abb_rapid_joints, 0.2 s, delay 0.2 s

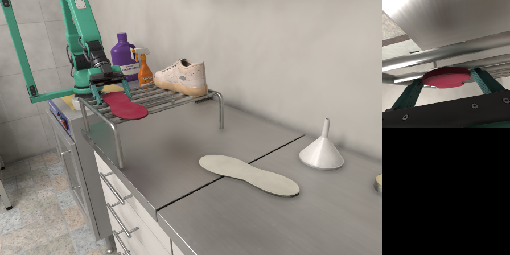R joints 4 6 138 -12 -3, 448 -35 139, 74 -6 -67, 5 100 -4, 94. Camera 1320 -330 426, -75 52 -42, 59 81 -5
MoveAbsJ [4.4,5.9,138.3,-12.2,-2.7], vmax, fine, tool0;
g_MoveTo 93.9;

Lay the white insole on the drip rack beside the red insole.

MoveAbsJ [3.4,1.6,131.9,-3.3,-14.1], vmax, fine, tool0;
g_MoveTo 101.9;
